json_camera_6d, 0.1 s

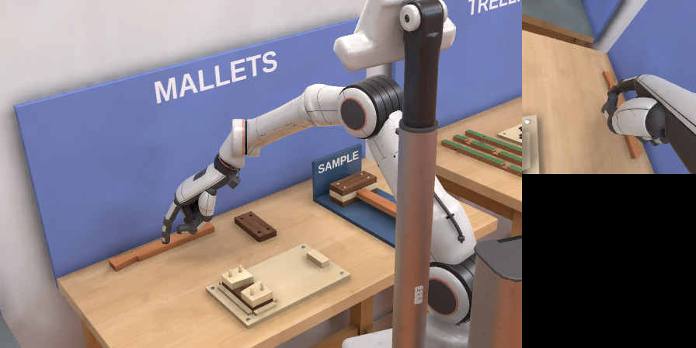R -148 153 1707, 9 87 48, -99 2 15, 0, tips 46 111 134, 41 156 172, 8 57 91, -14 53 83, -31 53 77. Base. Camera 973, -6 -89 -45
{"arm": {"position": [-0.148, 0.153, 1.707], "rotation": [-0.125, 0.487, -0.865, -0.988, 0.015, 0.152], "gripper": 0.000, "thumb": [0.046, 0.111, 0.134], "index": [0.041, 0.156, 0.172], "middle": [0.008, 0.057, 0.091], "ring": [-0.014, 0.053, 0.083], "little": [-0.031, 0.053, 0.077]}, "base": [0.000, 0.000, 0.000]}

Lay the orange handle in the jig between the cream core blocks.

{"arm": {"position": [-0.177, 0.140, 1.748], "rotation": [-0.358, 0.462, -0.811, -0.931, -0.110, 0.349], "gripper": 0.000, "thumb": [0.047, 0.111, 0.135], "index": [0.041, 0.156, 0.172], "middle": [0.008, 0.057, 0.091], "ring": [-0.014, 0.053, 0.083], "little": [-0.031, 0.053, 0.077]}, "base": [0.000, 0.000, 0.000]}
